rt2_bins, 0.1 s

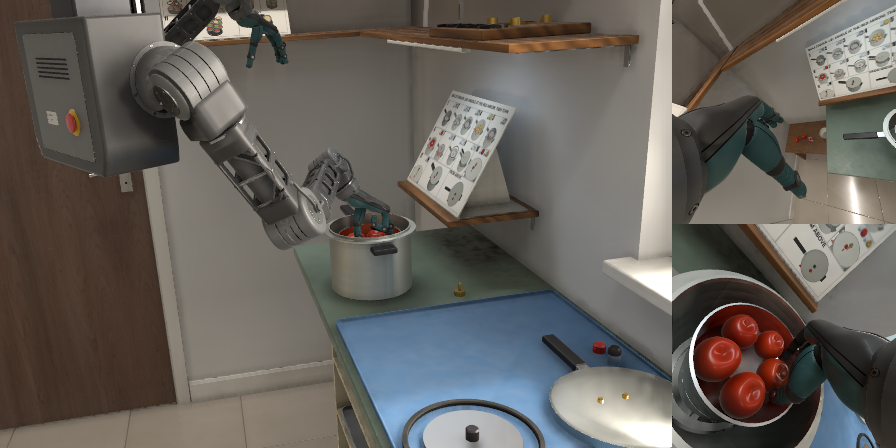R 569 -134 134, -11 -17 -98, 86 -50 -1, 35, tips 15 12 124, 15 79 125, 7 45 63, -10 43 55. L 579 264 562, 0 0 -100, -100 0 0, 96, tips 15 12 123, 21 -106 124, 4 -106 125, -13 -107 122. Base. Camera -531 -1239 687, 63 71 -31, 74 -67 -6

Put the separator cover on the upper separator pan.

0 129 131 143 128 128 128 163 128 129 128 128 128 128 128 127 130 128 128 130 128 128 128 128 128 128 0 128 128 128 128 128 128 128 128 128 128 128 128 128 128 128
